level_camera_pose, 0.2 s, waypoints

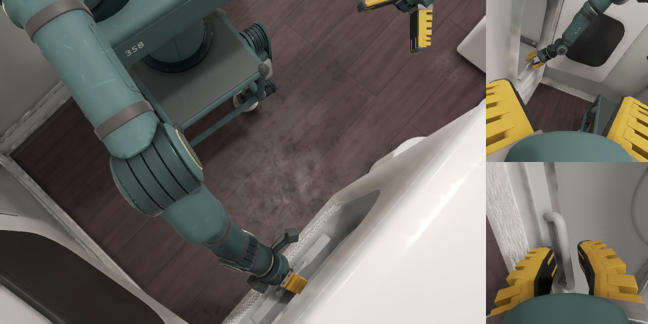R 108 957 -63, 61 72 -32, 54 -68 -50, 27. L 262 669 388, -59 19 -79, -81 -20 55, 87. Camera 1435, 0 98 21, 100 0 0
R527739234561572468554432450027 L565667347441519421419480555087

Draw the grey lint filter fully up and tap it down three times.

R521732237562572468554432451060 L565667347441519421419480556087
